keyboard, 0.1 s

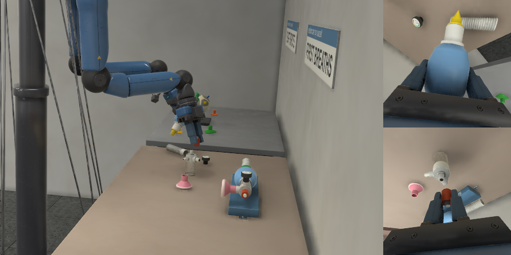R 45 456 1870, 28 91 -29, 72 0 70, 20. L 3 430 2168, 56 83 -3, -40 29 87, 74. Base. Camera 589, 1 21 98, 100 -6 0

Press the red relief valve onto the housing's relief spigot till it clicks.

R> a4 f3 w2 x20 L> x15
